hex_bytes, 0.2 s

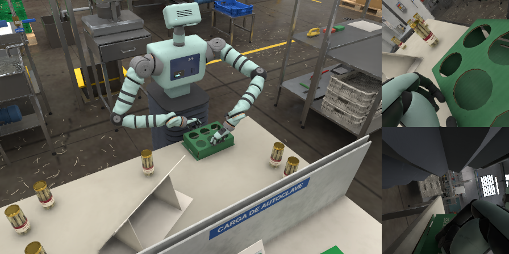R 50 1048 1328, 59 79 -15, 64 -35 68, 0, tips 17 37 67, 14 41 105, 5 37 63. L 144 1029 1178, -3 100 5, 85 0 53, 15, tips 14 -20 90, 14 -59 92, 5 -37 63. Base. Camera 1088, 0 61 79, 100 0 0

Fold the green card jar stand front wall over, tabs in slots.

7CC7F9821800800800FFF8008008008007F47F38008008007CD7FE806800800800B037FD8158057FE7EB800800800800800800800
